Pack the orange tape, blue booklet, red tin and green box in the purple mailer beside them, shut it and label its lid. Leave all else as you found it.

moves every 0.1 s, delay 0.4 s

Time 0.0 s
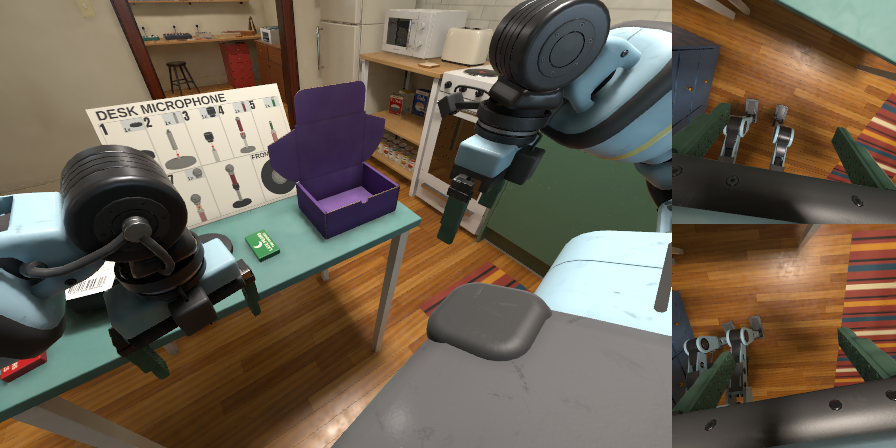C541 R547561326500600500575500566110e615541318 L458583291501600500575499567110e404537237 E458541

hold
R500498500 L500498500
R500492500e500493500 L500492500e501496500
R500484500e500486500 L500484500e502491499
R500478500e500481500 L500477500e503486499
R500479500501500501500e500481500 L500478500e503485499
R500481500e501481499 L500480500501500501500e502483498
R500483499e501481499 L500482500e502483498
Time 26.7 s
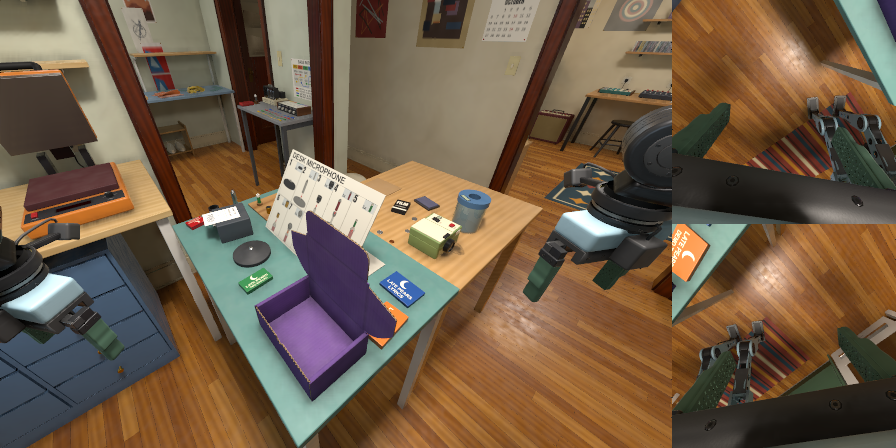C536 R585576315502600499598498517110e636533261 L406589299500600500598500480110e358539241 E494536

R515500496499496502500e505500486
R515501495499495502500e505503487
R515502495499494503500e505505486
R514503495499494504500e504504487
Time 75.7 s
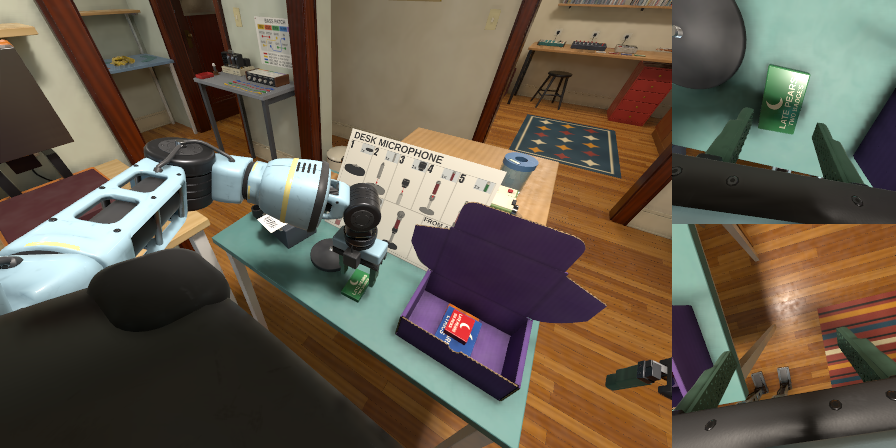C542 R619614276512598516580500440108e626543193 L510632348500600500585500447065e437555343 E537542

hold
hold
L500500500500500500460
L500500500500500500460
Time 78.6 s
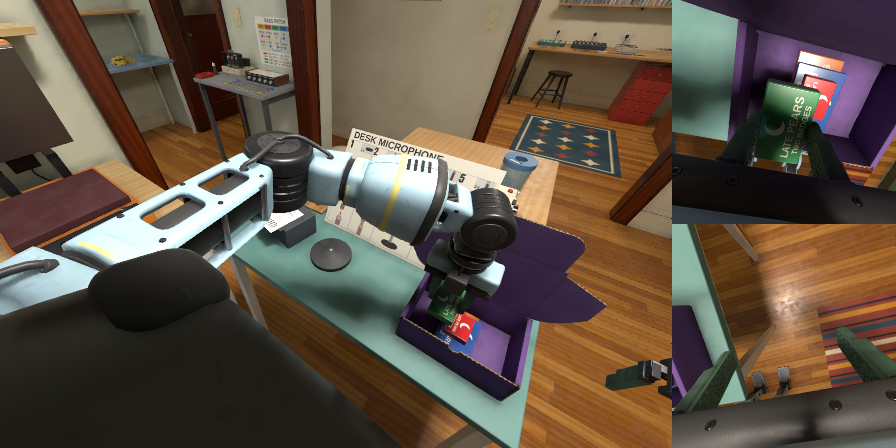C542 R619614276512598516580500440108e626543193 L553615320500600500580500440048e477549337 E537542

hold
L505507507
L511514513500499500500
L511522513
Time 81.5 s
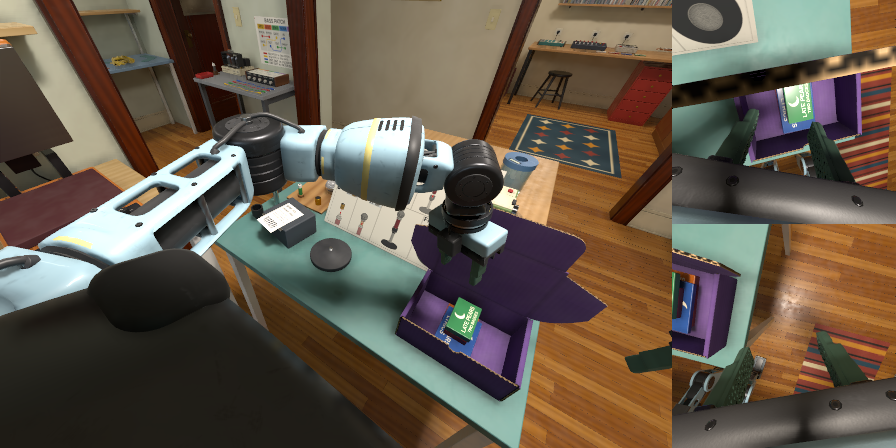C542 R614598285502598520599500487067e625538198 L554598329523597499548487413054e466544341 E537542

R495487510499484500495 L487480511502516491496
R495487512500484500500 L488483512501516491500
R494490512500485500497 L489488514501516491500e479502501
R494492513500485500500 L490493517502516491500
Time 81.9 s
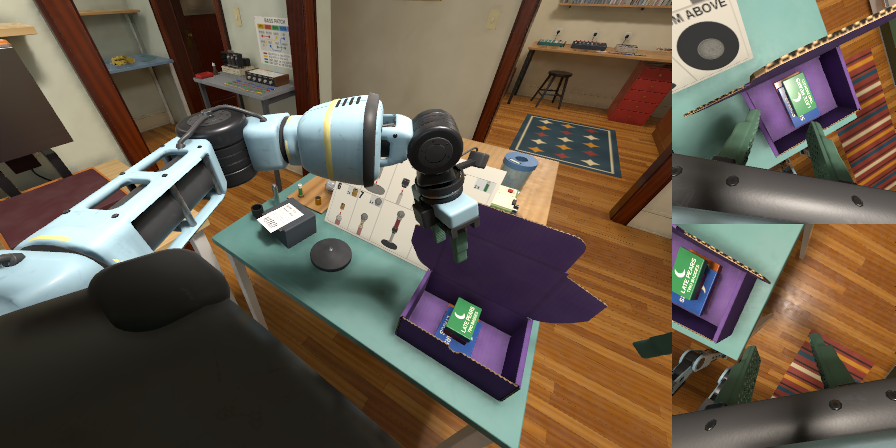C542 R612591289498598519599500510054e624535203 L549589334535593492523483404051e454543344 E537542

R493493514500484500500 L492497518502516491500
R493495516500484499500 L493504519501516491500
R493498516500485499500 L494510521501516491500
R492499517499485500500 L495513522502516491500
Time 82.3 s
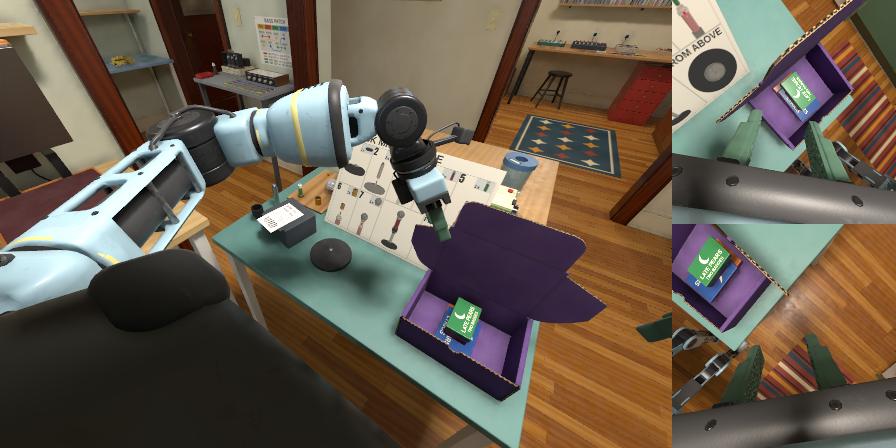C542 R610586294493598517594500534046e622533208 L543581339545588484497484401047e443544344 E537542

R492499517499485500500e490499520 L496514522502516491500
R493500517500485500500e490498519 L496515522502517491500
R493500516500485500500 L496515522502516491500
R494501514500487500500 L496514519502514492500
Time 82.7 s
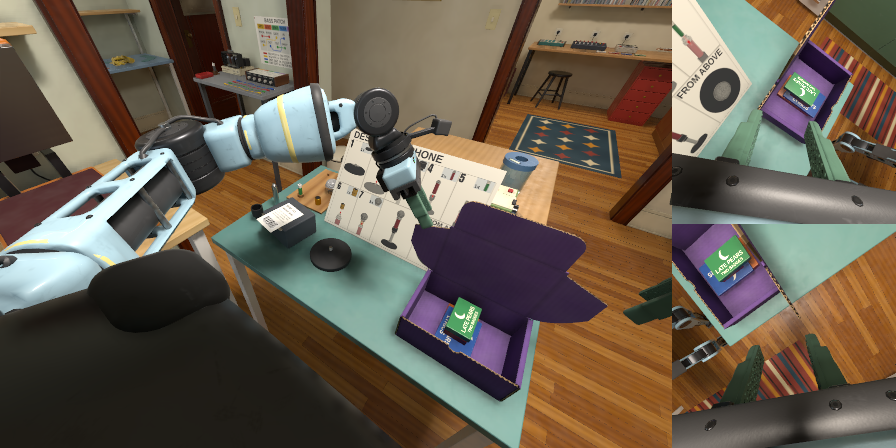C542 R607583300490598515584500555046e619533216 L540582347551582474471487405047e439549344 E537542

R495499513500490500500 L497510515501511493500
R497500507500494500500 L498506508501506496500
hold
hold
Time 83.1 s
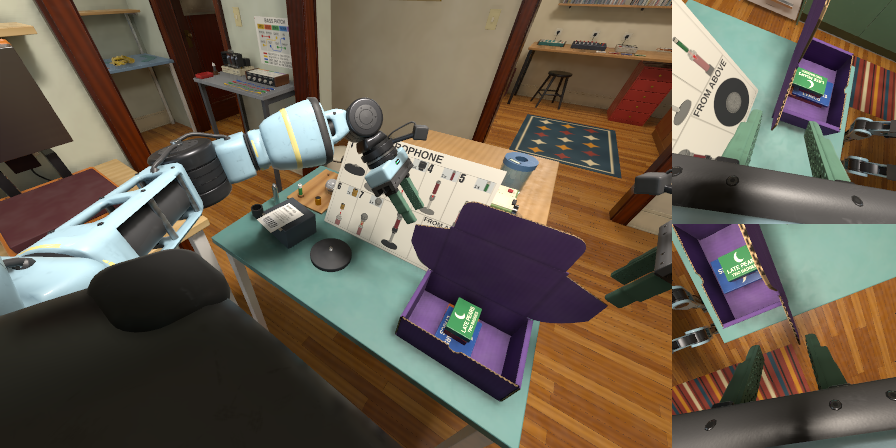C542 R603583308486598511567501574046e614533226 L538589357554574461446495416047e442556343 E537542

L500500500
R501502500500500500494 L500501499500500500494
R501511503500499500500 L503508492
R501521504500498500493 L507514485500499500487
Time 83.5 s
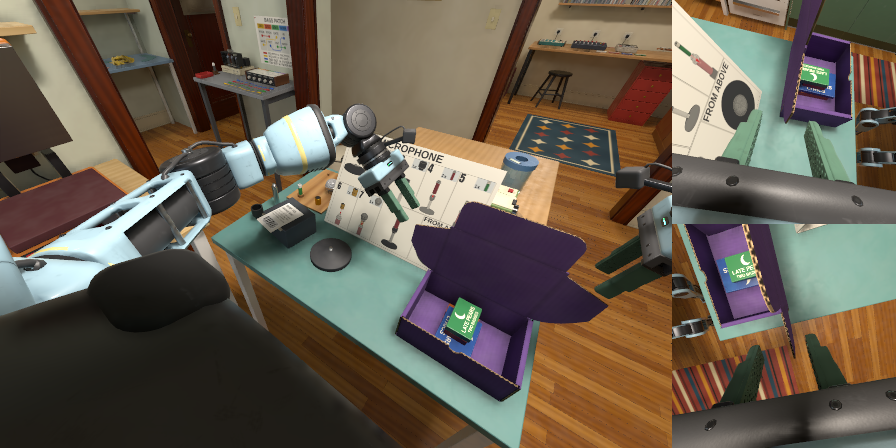C542 R602583311485598510561501579046e613534229 L538591360555572457439499421047e443558343 E537542

R500525504 L510518483
R500523504501500500492 L511517486500500500492
R498523503 L512517488e506505498
R498520502 L511515490
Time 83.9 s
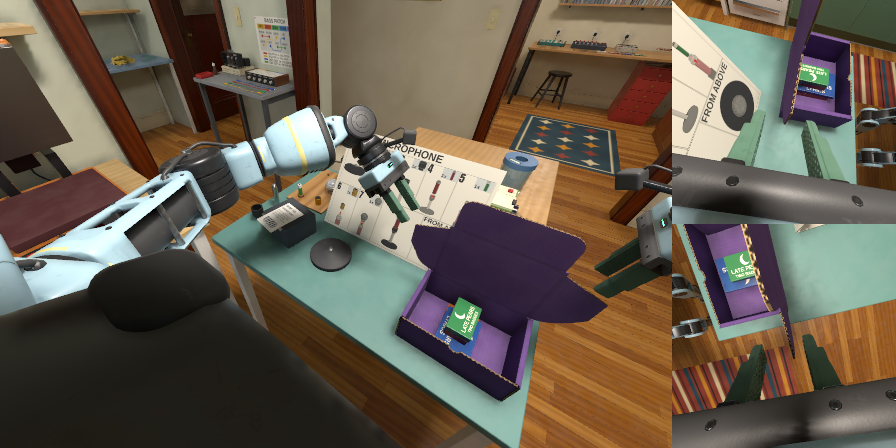C542 R603585311485598510561501579040e613535229 L538592359555572457439499421041e443558343 E537542

R498512501 L507508494
hold
hold
R500500500500500500475 L500500500500500500475
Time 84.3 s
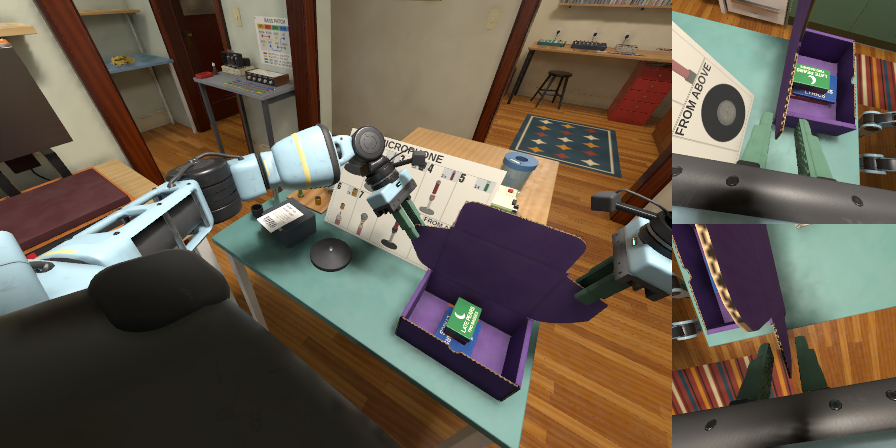C542 R603596313485598510560501580025e612540230 L543600353555572457439499421025e444562342 E537542

hold
hold
hold
hold
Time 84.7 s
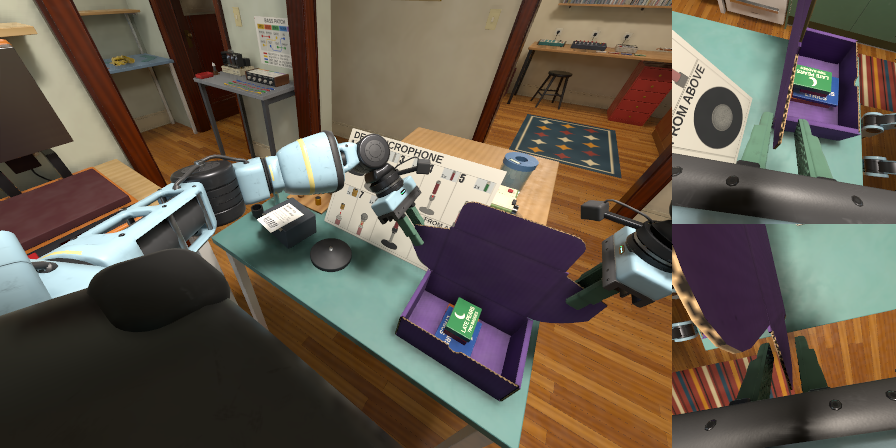C542 R602599313485598510560501580025e612542231 L544602351555572457439499421025e445563342 E537542

hold
R499500499500504500500 L499500499501496500500
R498500498500509500500e502495497 L498500497501491499500
R497500496499514500500 L497499495501486499500
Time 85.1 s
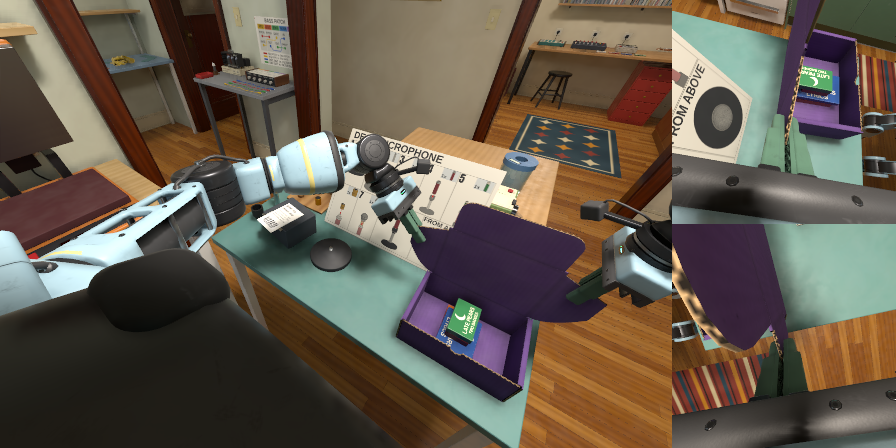C542 R602599313485598510560500580002e612542231 L544602351555572457439499421002e445563342 E537542

R496500496499517500500 L497499494500483499500
R495500495499519500500 L497499494500482499500
R494500495499519500500 L497498493500482499500
R494500496499519500500 L498498492500482499500
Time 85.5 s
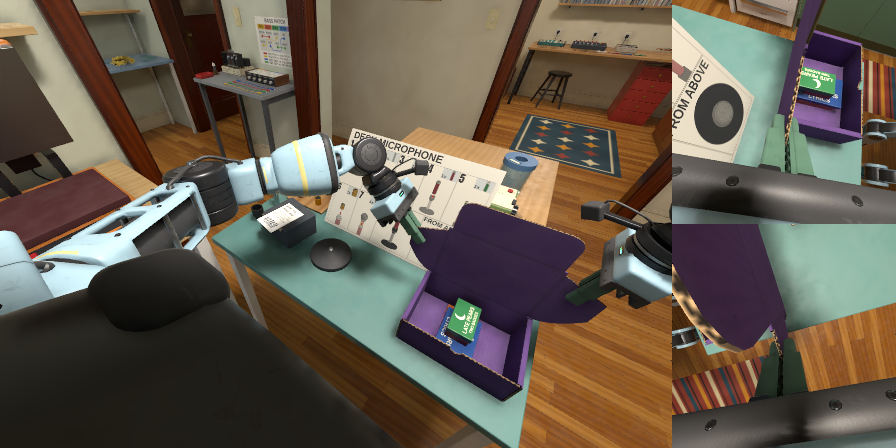C542 R602599313487598513569500572002e613541229 L544602350560572465450500414002e440563342 E537542

R494500496499519500500 L498498492500482499500
R494501497499519500500 L499499492500482499500
R494501497499519500500e500494500 L500499491500482499500e493494500
R493501497499519500500e500493500 L501500491500482499500
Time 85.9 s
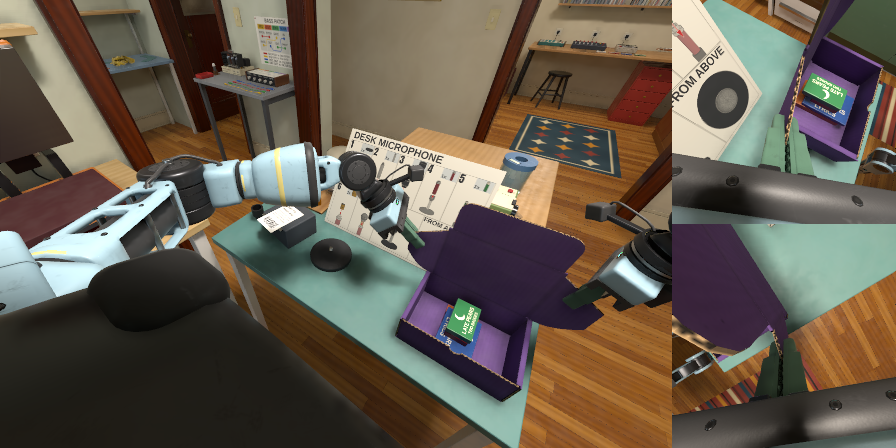C542 R600599311491598516584499554002e615540226 L542602348567572481472500404002e432562342 E537542

R493501498499518500500e499495501 L501499491500482499500
R493502499499518501500e498497503 L502500491500482499500
R493501499499518500500 L503499491500482499500
R492502499500518500500 L504501491500483498500
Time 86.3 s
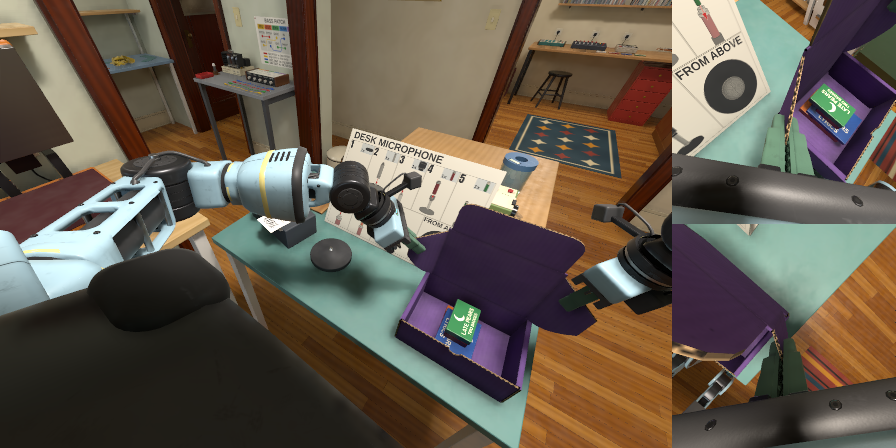C542 R597599310496598519596499528002e616539225 L542602344570572500500501400002e427559341 E537542

R491502498502518499500 L504501490501483497500
R490502498503518499500 L504501490502483497500
R490502499503518499500 L504501489502483496500
R489503500503517499500 L504502489502483496500e521515497
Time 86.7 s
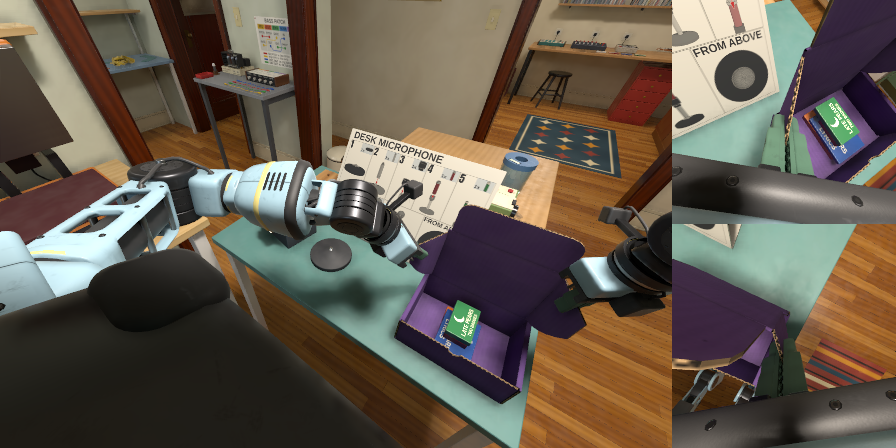C542 R595599309501598520600499500002e615537225 L542603341567571521528501404002e429562341 E537542

R489503500504517499500 L505502489502483495500e524515496
R489504499505516499500 L505503489502484495500
R489505499506516499500 L505504489503486494500
R488506498508515498500 L504505488504487493500
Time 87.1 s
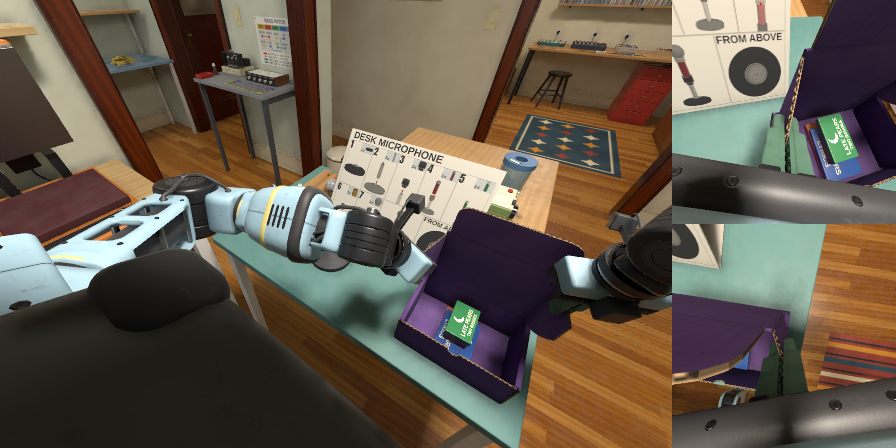C542 R592599308510597523596497472002e615536225 L542603338561567542554503416002e435568340 E537542

R488507498509514498500e498500504 L504506487505487492500
R488509496510511496500 L503508487506490491500
R488511495511507494500 L501510488508494490500e509518490
R489513493512503493500 L499512488510498489500e501515491
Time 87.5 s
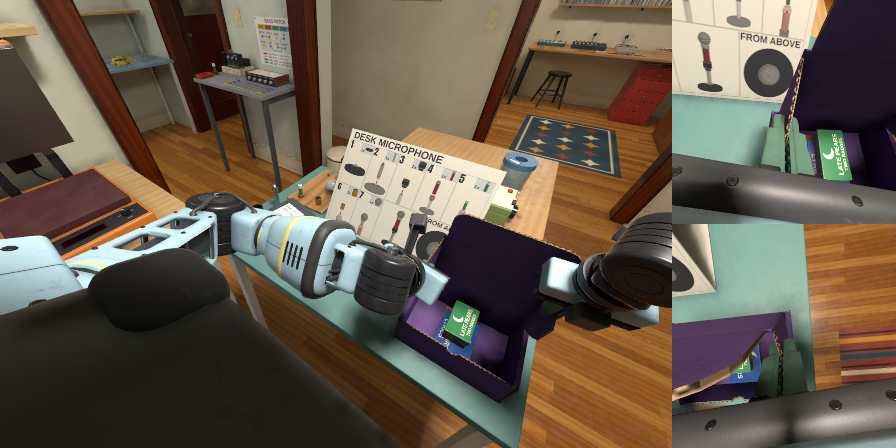C542 R589600308519594528585498448002e615535226 L543604335553559561574503433002e446576338 E537542

R489515492513500491500 L498513488512501489500
R490517492513499490500 L498514489513502490500
R490517493512499490500 L498515489512503490500
R491516495510499492500 L499513490510503492500
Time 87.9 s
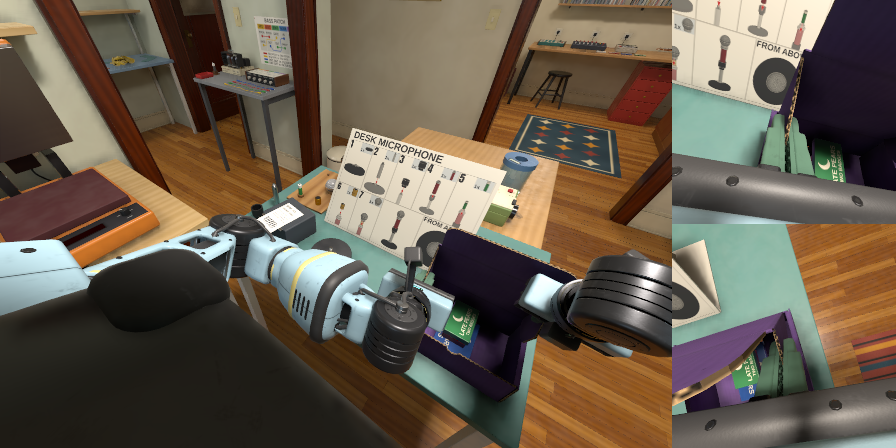C542 R585602305533585541576502435002e615535226 L542607331549542576585499447002e453585333 E537542

R493513497506499495500 L500510491507503495500
R495510499502498498500 L502506493503503498500
hold
L503502495
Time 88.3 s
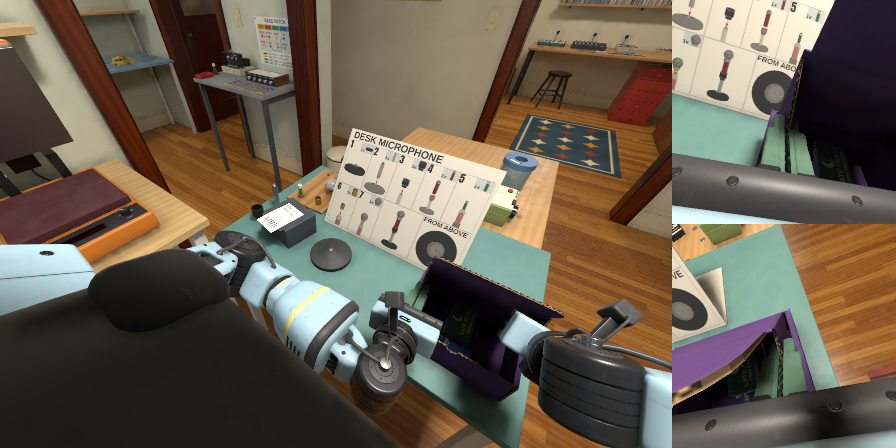C542 R582607301545568557575505435002e615542226 L540612328553516583585496447002e451592328 E537542

hold
R497505502497498501523
Re497497504
hold
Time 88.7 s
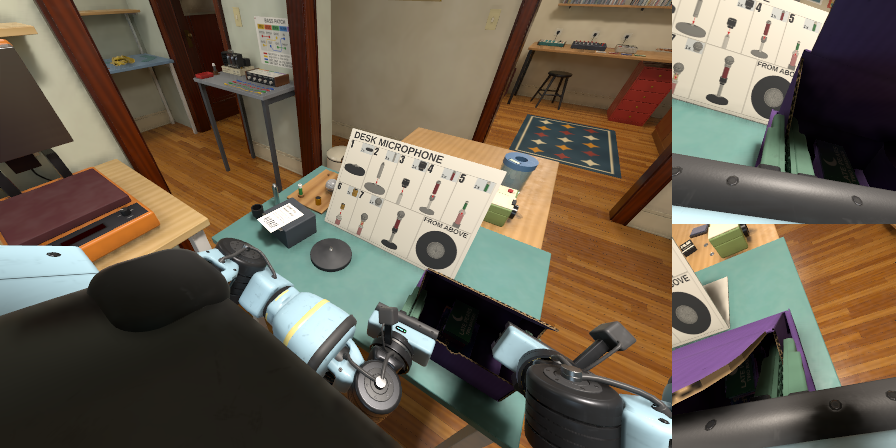C542 R581609300548562562576506435002e615546227 L540614328553508584585495447002e451595326 E537542

R500501502
R499500499499500500503
R494491491
R487481483499499499505
R484473480497495498500
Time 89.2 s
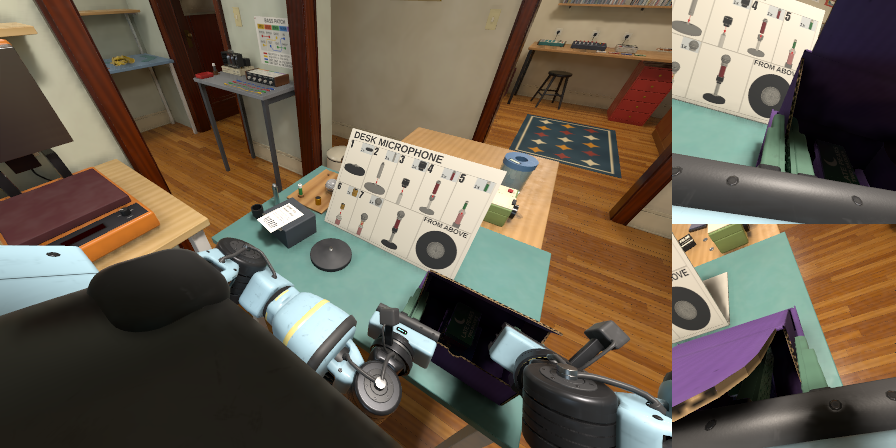C542 R580610301547564561576506436025e614545228 L541614326555509583584496445002e451595326 E537542

R484472480494491498504e502474494
R487472485492488497500
R490474489490485496504
R492476490489484496500
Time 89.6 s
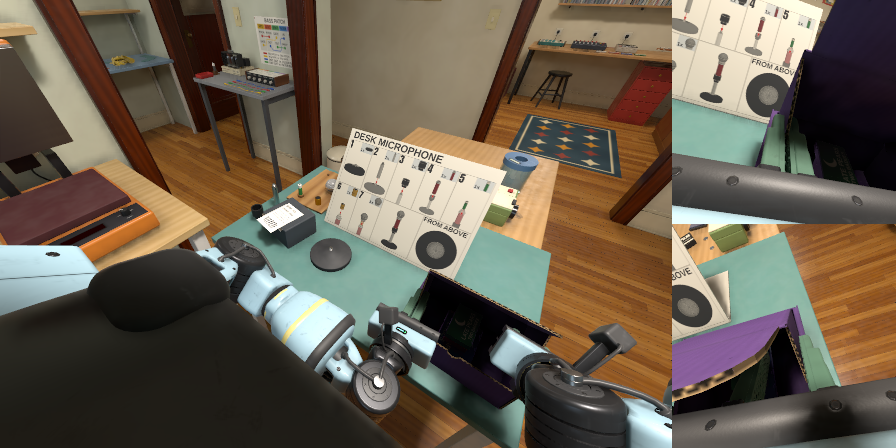C542 R577606297547564561577505436033e614544228 L541613326556510582583495444002e450594327 E537542

R492476491490484496505
R492476491490484496500e500471485
R492476491490485496504
R493478493489485497500
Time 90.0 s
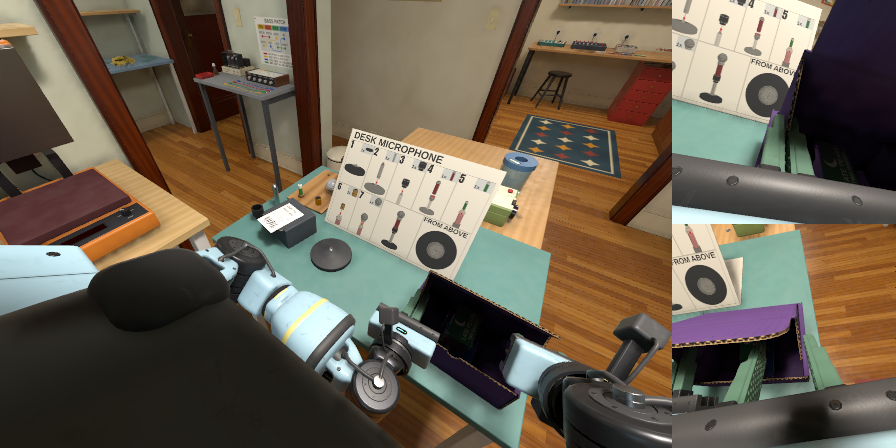C542 R572595290539569561587495450041e616533224 L541614326556509582583495444002e451594327 E537542

R493480496489484497505
R494483502490484496500
R496487507490485496504
R497491512490485496500
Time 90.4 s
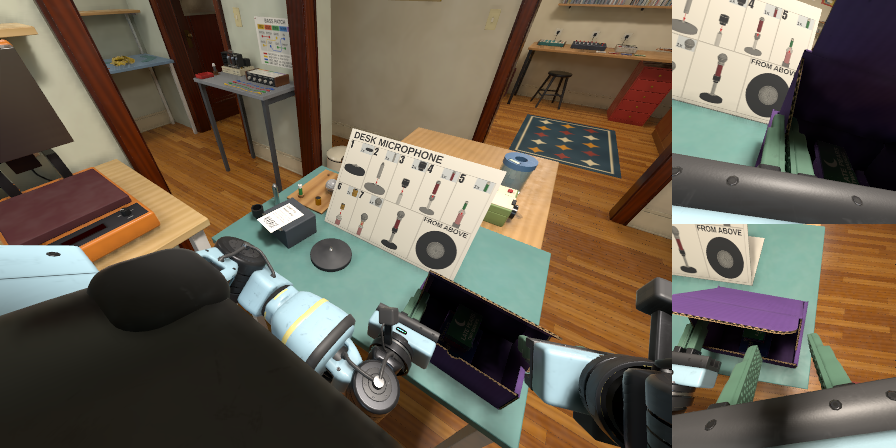C542 R568583286528577557596483476050e616519216 L541614326556509582583495444002e451594327 E537542

R498494517490484497505
R500498522490484497500
R501500525490484496504e491497516
R501501526490484496500e489498520 Le501498502
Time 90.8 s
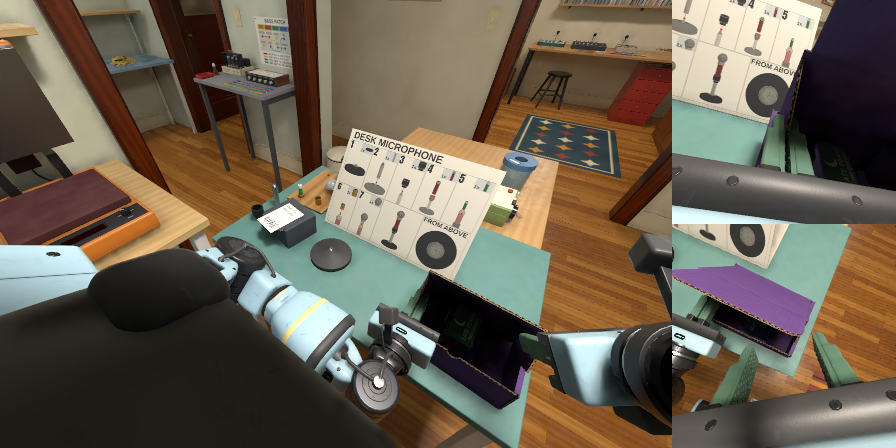C542 R566577287521583551597477499059e615514214 L541614326556509582583495444002e451594327 E537542

R500500527490484496505
R501499527491484496500
R501503526490484496504
R502501526490484496500
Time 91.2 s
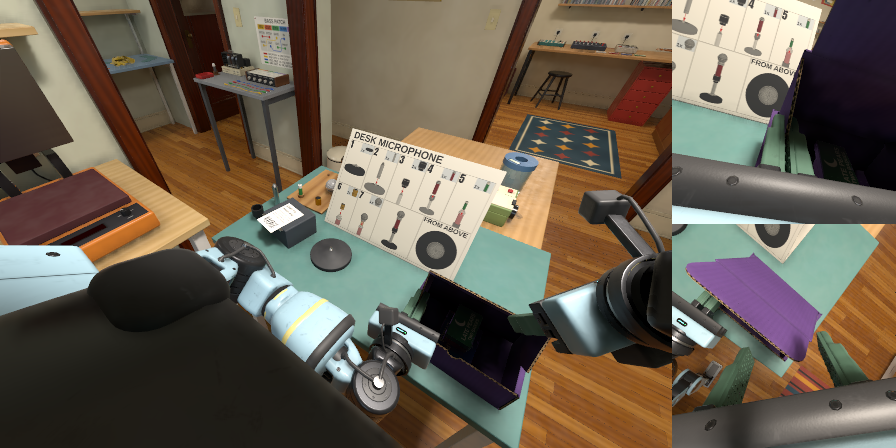C542 R565575296513590541592473528068e611512221 L541613326556509582583495444002e451594327 E537542

R501500526490485496504
R502500526491485496500
R502501526491485497503
R502501523492486497500
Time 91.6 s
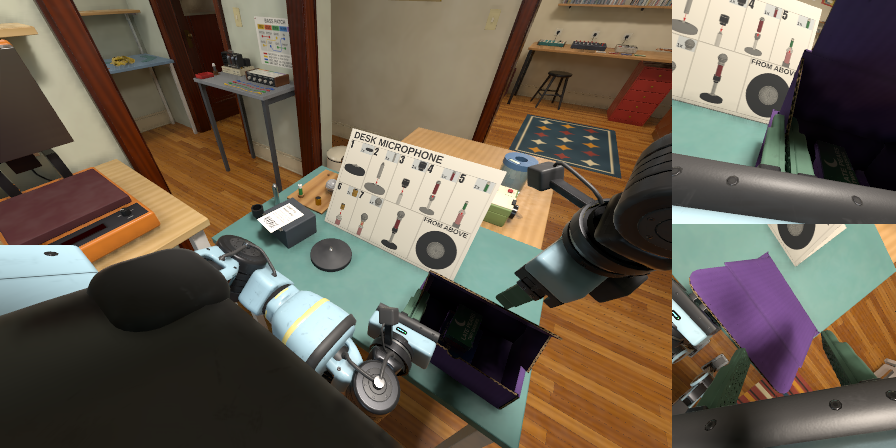C542 R566576307510594531583474550077e607514229 L541614326556509582583495444002e451594327 E537542

R501500518493488497500
R500500510
R500500504
hold
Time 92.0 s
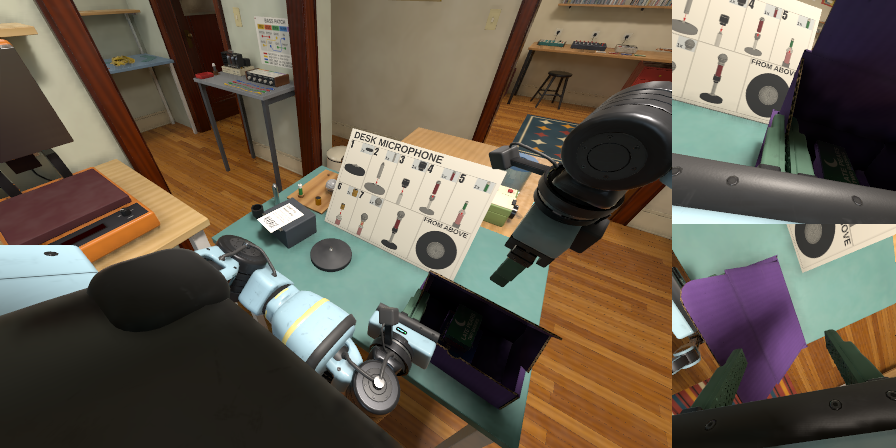C542 R567576318509598519568480571084e599517240 L541614326556509582583495444002e451594327 E537542

hold
R498510495e503499497
R496519489 L499502501499500501500
R494523485500501500500
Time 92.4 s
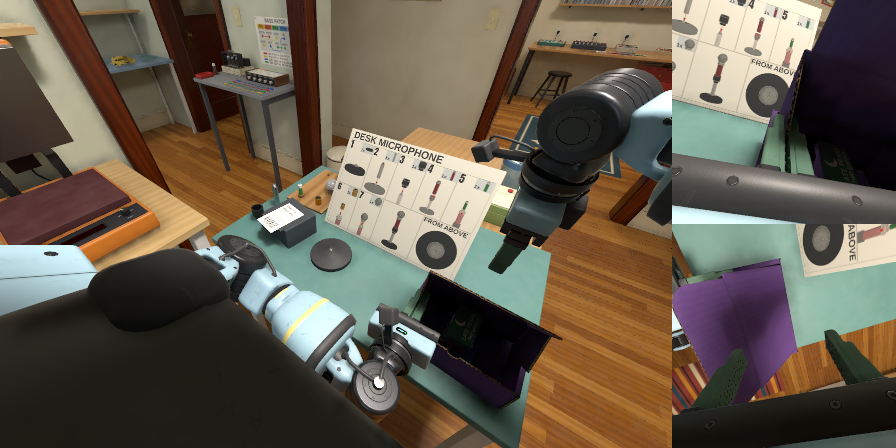C542 R567576323510599514559483579084e594519245 L541614326556509582583495444002e451594327 E537542

R493521485
R491520486500501500500
R491520487
R492523489
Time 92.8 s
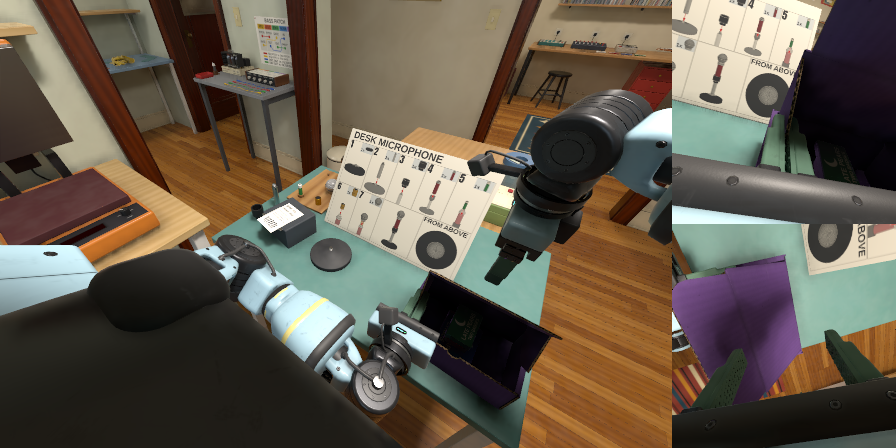C542 R566581319510598514560483578084e595519244 L541613326557509582582495444002e451594327 E537542

R493526492e501508502
R496527495 L500501501
R498528497
R502527502
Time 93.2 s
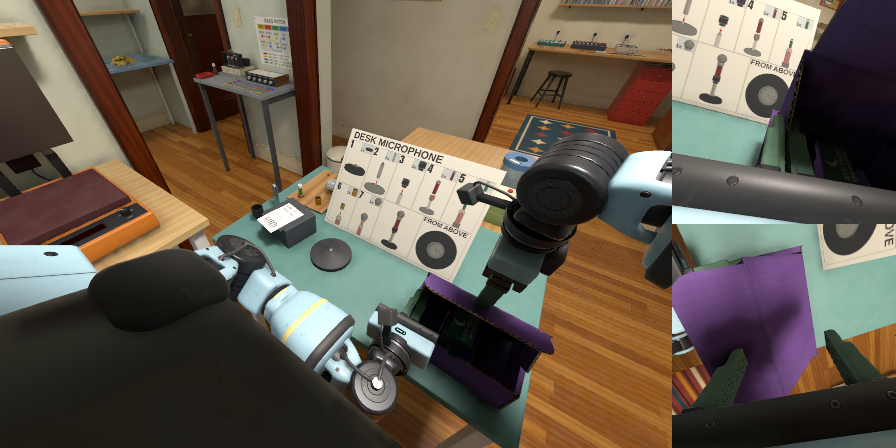C542 R562589314510598515561482577084e598521243 L541614326557508582582495443002e451594327 E537542

R504523506498500500506
R501513502495500503500 L500501501499499501500
R496504496491500507511 L500503501500499500500
R496500495488500510500 L500504500501499499500
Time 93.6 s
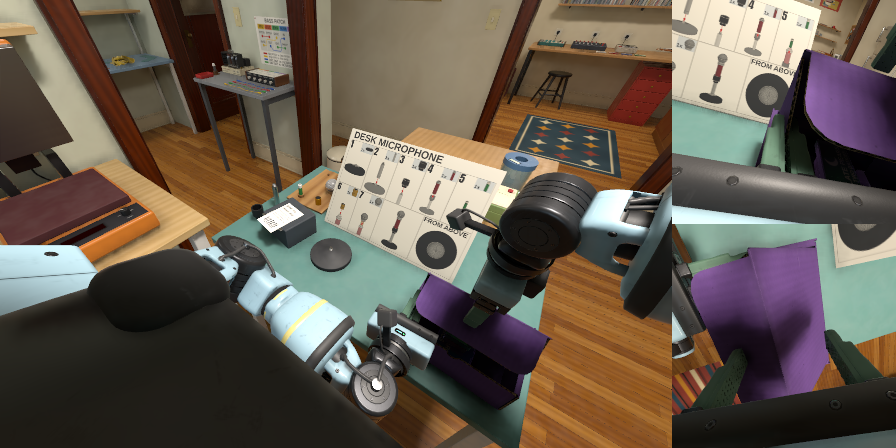C542 R561599312510598514561482578084e599525244 L541614326557508582582495443002e451594327 E537542

R497500497486499511506 L499504500502499499500
R498499498485500512500e492511508 L499504500502500499500
R498499499486500512504 L499504499501500499500
R499498499488500510500 L500504499501500499500
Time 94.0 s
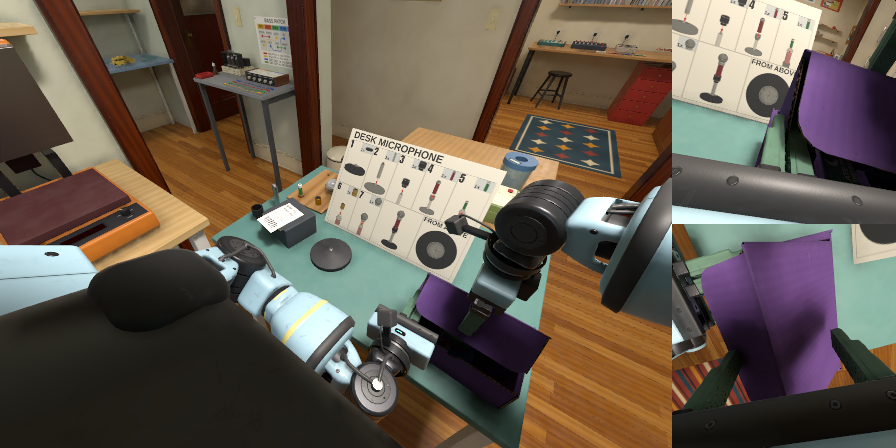C542 R561603312503600504561495579096e598530246 L541614326556508582583495444002e451594327 E537542

R499500498489500508500 L500504499502500498500
R499499500494500505500
L500502500
R500500500500500500500
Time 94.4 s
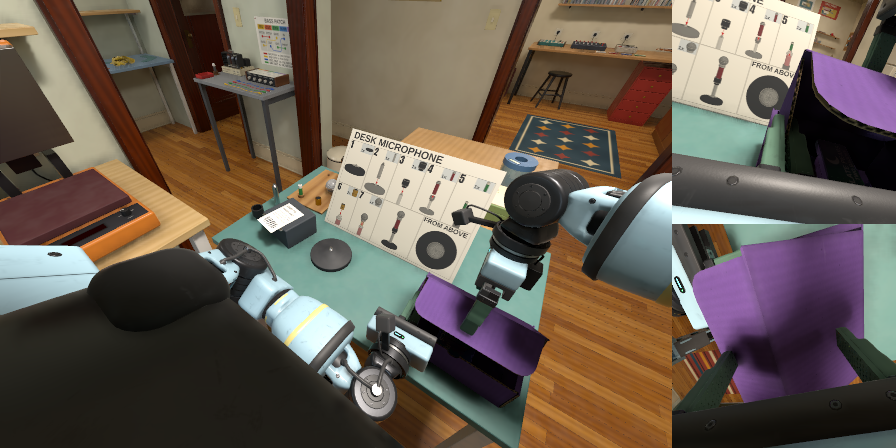C542 R560603311486597483560522577107e595536249 L541615326556503583583495444002e451595326 E537542

hold
L500502500499500501520
hold
hold
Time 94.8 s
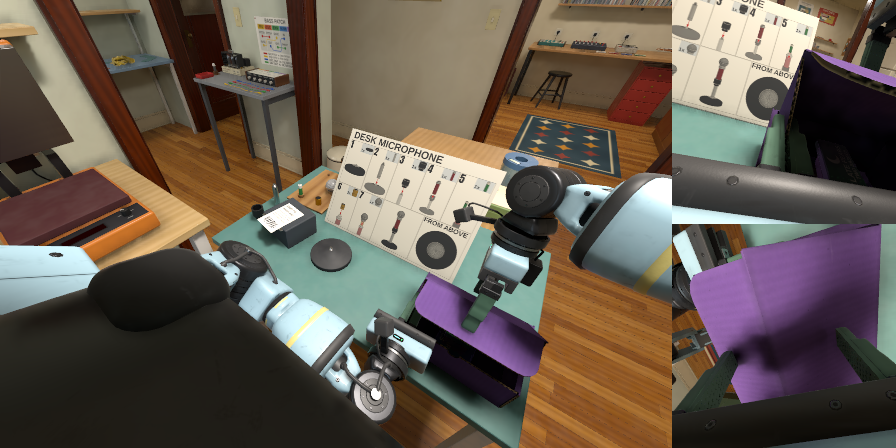C542 R560603311480595475558532575106e593539251 L540616326556501583583495444002e451596325 E537542

hold
L498500498
L491500487
L483499476500501500500e496506497
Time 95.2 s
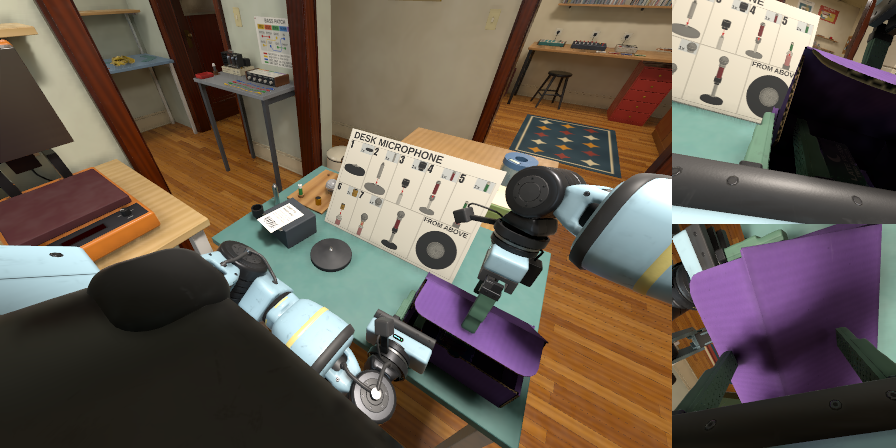C542 R560603310480595475558532575107e593539251 L540616326556502583583495444022e451596325 E537542

L479493478500505503500
L479487488500509507497
L482482500499512510500
L485482508499514512500
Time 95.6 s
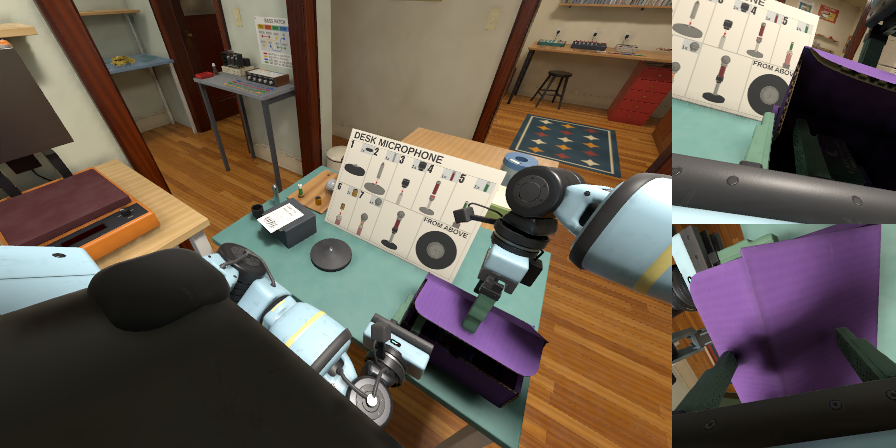C542 R560603310480595475558532575107e592539251 L538616322556502583583495444022e450597325 E537542

L489482511499515512500e465458522
L492484512498515512497e466456518
L496488513498515512500e468457514
L500491514498514512500
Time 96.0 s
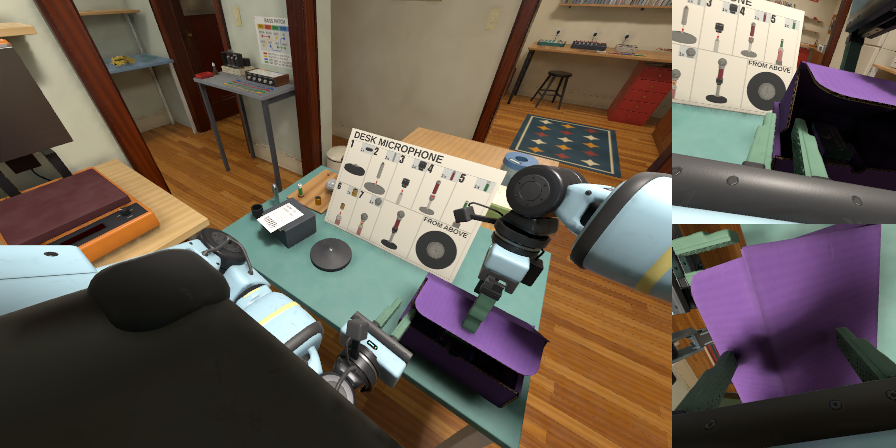C542 R559602310480595475558532575106e593539251 L529610318567511574574503433019e441592329 E537542

L506494516499514513500
L512496517499515513495
L516499518498515512500
L518501519498515512500
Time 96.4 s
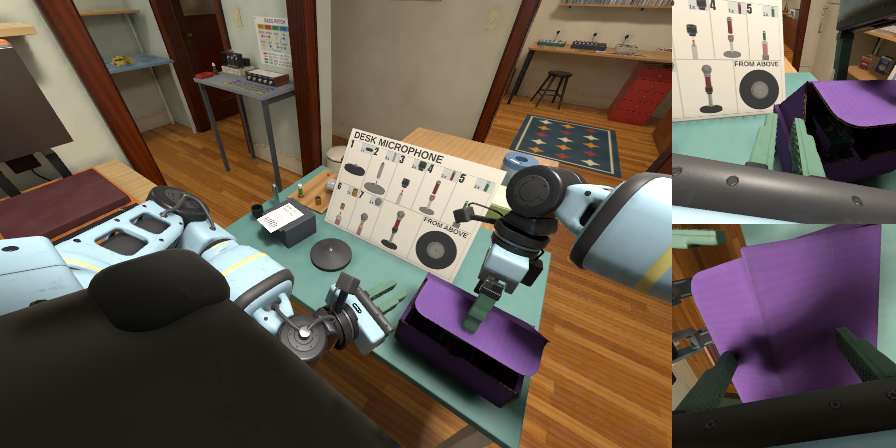C542 R559603310480595475558532575106e593539251 L526604323578526557556513418016e427574337 E537542

L519502519498515512500e509467507
L520502519498515513500
L520501519498515513500
L520502518498515512496
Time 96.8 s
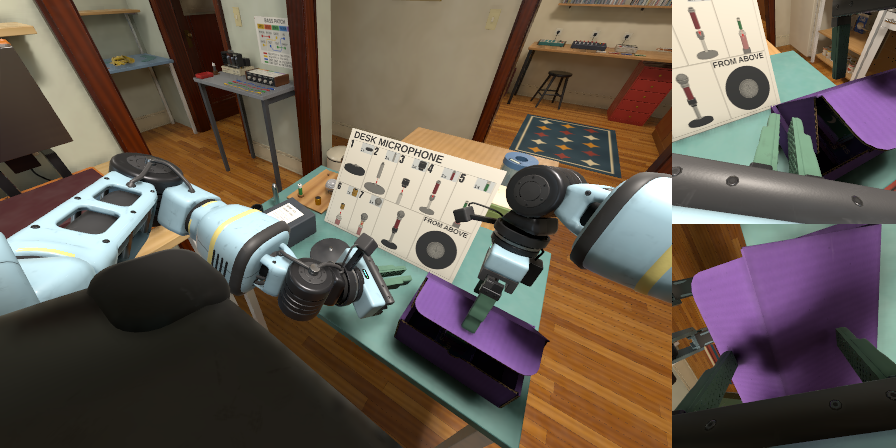C542 R559602310480595475558532575106e593539251 L532603331582541539534519408011e421559340 E537542

L519502517498514512500
L517502516498513512500
L511499513499508507500e532461495
Le510491498
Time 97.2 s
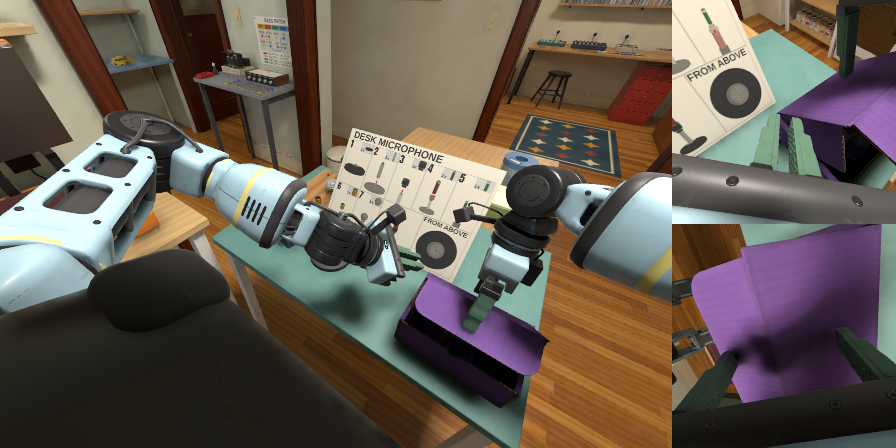C542 R559602310480595475558532575106e593539251 L540604339580557519509520402011e427544343 E537542

L499501501e495510502
Le490515503
Le491518503
R501500500 Le490518502
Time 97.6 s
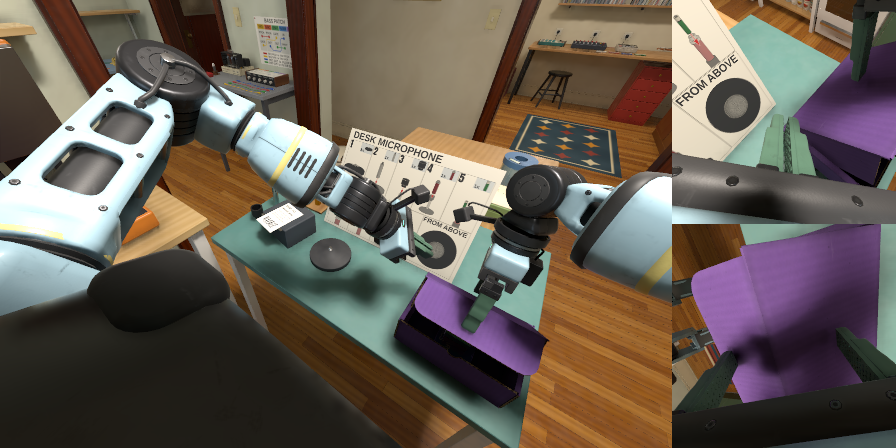C542 R559602310480595475558532575106e592539251 L546605345574567506492518402004e442524342 E537542

Le490519502
Le490522502
L500501501e490523502
Le491522500
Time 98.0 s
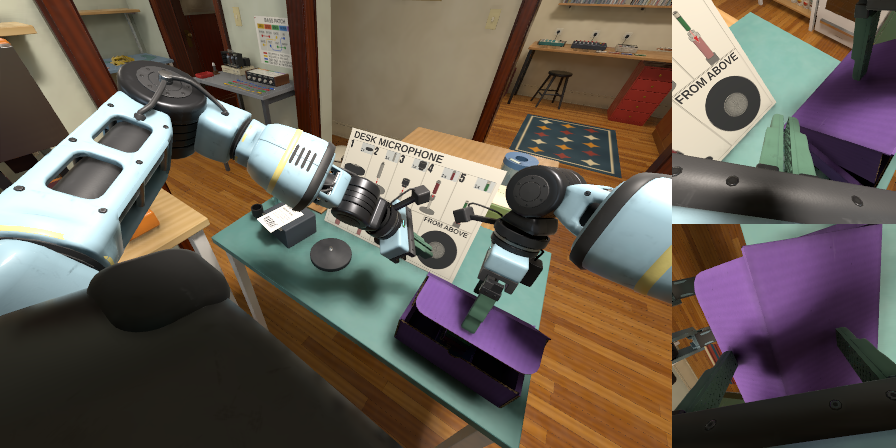C542 R559603310480595475558532575106e593539251 L546605345573568506491518402004e440530343 E537542

Le491524500
Le492523499
L499503500e493525498
Le494522497
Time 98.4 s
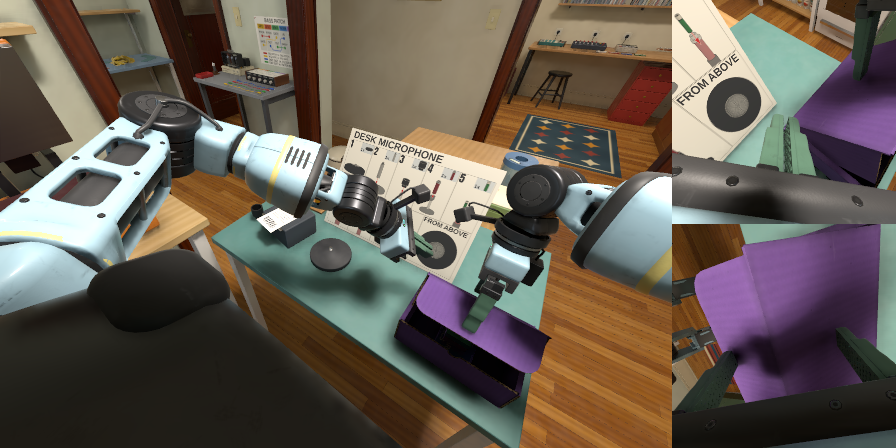C542 R559602310480595475558532575106e593539251 L546605345573568505491518402004e435538344 E537542

L499501500500499500500e495523497
L502502504500501502500e501520498
L510501512500507506500e516507501
L517502516499512510495e531497503
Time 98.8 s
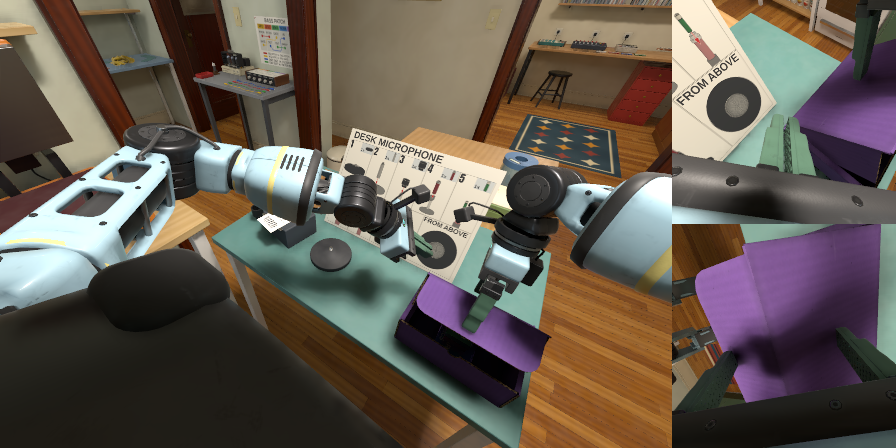C542 R560603311480595475558532575106e593539251 L546605345573568505490518402004e432551343 E537542

L519504514498514512500
L519506509498515513500
L518508502499515512500
L518510494499515512500
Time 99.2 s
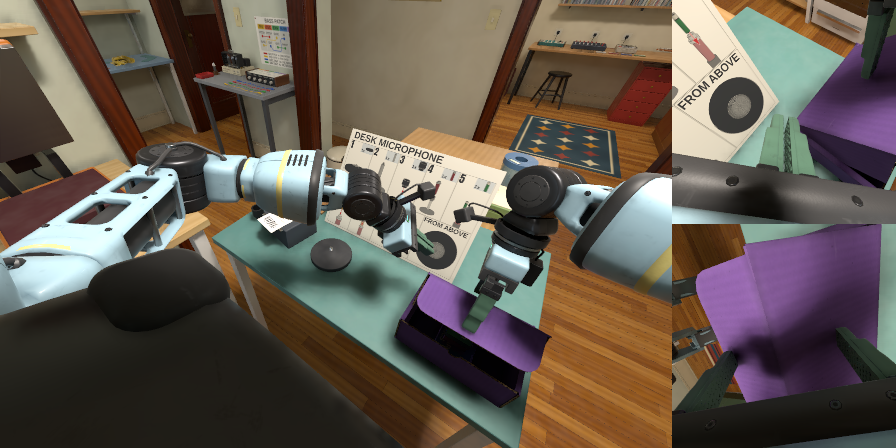C542 R560603310480595475558532575107e593539251 L549606348569572500483517403002e434556343 E537542

L518513487499514512500
L519516483499513512500
L519522481499512511500
L520527481499509508500
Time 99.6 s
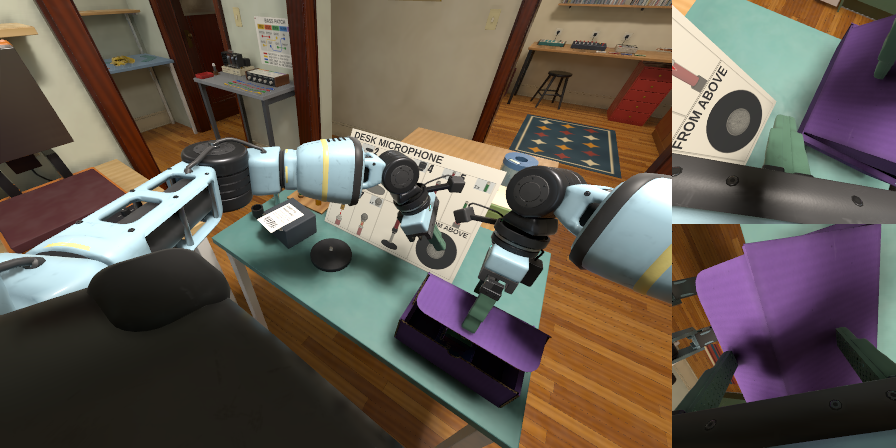C542 R560603310480595475558532575107e593539251 L556609351553583484459508409000e451555343 E537542

L519531483500505504500
L515530486e520512489
L508522487500500500500
L503512490
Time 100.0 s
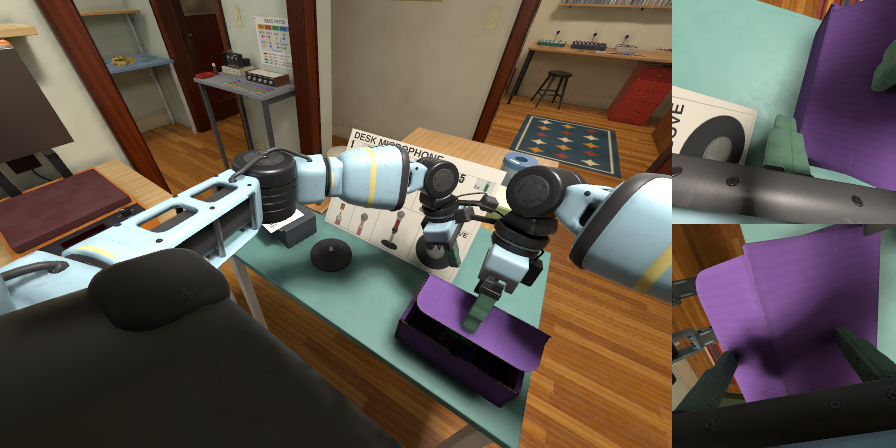C542 R560603311480595475558532575107e593539251 L565616344535590473442498419000e471556339 E537542

L500505495
L500502498
hold
hold
